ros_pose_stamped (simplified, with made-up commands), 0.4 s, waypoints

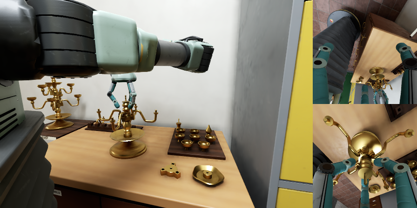R 338 -393 1094, -1 -1 -100, -28 -96 1, 47, tips 0 -32 146, 27 16 146, -27 16 146. L 429 73 1153, -14 -28 -95, 99 4 -15, 142, tips 0 82 147, 71 -41 147, -71 -41 147. Base. Camera -235 -218 1198, 86 -47 -18, -48 -87 -2
right_pose: {position: {x: 0.3376, y: -0.3926, z: 1.0942}, orientation: {x: 0.990, y: -0.141, z: -0.003, w: 0.003}}
right_gripper: {position: 0.0468}
right_thumb: {thumb_x: 0.0000, thumb_y: -0.0316, thumb_z: 0.1461}
right_index: {index_x: 0.0270, index_y: 0.0156, index_z: 0.1462}
right_middle: {middle_x: -0.0271, middle_y: 0.0159, middle_z: 0.1461}
left_pose: {position: {x: 0.4294, y: 0.0729, z: 1.1530}, orientation: {x: 0.675, y: 0.721, z: -0.150, w: 0.045}}
left_gripper: {position: 0.1421}
left_thumb: {thumb_x: 0.0000, thumb_y: 0.0820, thumb_z: 0.1466}
left_index: {index_x: 0.0711, index_y: -0.0410, index_z: 0.1465}
left_middle: {middle_x: -0.0711, middle_y: -0.0410, middle_z: 0.1465}
base: {forward: 0.0000, left: 0.0000, turn_left: 0.000}

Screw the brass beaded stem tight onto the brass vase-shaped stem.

right_pose: {position: {x: 0.3379, y: -0.3930, z: 1.0938}, orientation: {x: 0.916, y: 0.402, z: 0.000, w: 0.001}}
right_gripper: {position: 0.0378}
right_thumb: {thumb_x: 0.0000, thumb_y: -0.0261, thumb_z: 0.1455}
right_index: {index_x: 0.0209, index_y: 0.0125, index_z: 0.1450}
right_middle: {middle_x: -0.0216, middle_y: 0.0128, middle_z: 0.1449}
left_pose: {position: {x: 0.4295, y: 0.0729, z: 1.1529}, orientation: {x: 0.675, y: 0.721, z: -0.150, w: 0.045}}
base: {forward: 0.0001, left: 0.0001, turn_left: 0.000}
